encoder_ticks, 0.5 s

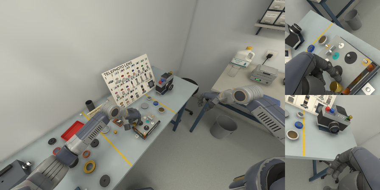R joints 86 73 -87 96 74 -58 -1, 484 -399 191, 0 0 -100, 99 17 0, 21, tips 14 29 124, 23 64 125, 7 65 125, -10 40 66, -21 39 60. L joints 26 39 -67 83 48 -64 -21, 492 -5 74, 0 0 -100, -49 87 0, 2, tips 2 -33 125, 27 -57 126, 7 -44 71, -10 -41 64, -22 -40 57. Torso joints 687. Base. Camera 114 -10 701, 70 -8 -71, -11 -99 0
3028,2876,1061,3144,2887,1392,2039,21,14,29,124,23,64,125,7,65,125,-10,40,66,-21,39,60,2342,2493,1286,2997,2596,1319,1815,2,2,-33,125,27,-57,126,7,-44,71,-10,-41,64,-22,-40,57,687,0,0,2048

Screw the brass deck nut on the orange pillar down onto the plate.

3029,2876,1061,3145,2886,1392,2039,21,15,29,124,23,65,126,7,65,125,-10,40,65,-21,40,59,2342,2493,1287,2997,2596,1319,1814,14,17,-25,125,15,-66,126,7,-45,70,-10,-41,65,-22,-40,57,687,0,0,2048
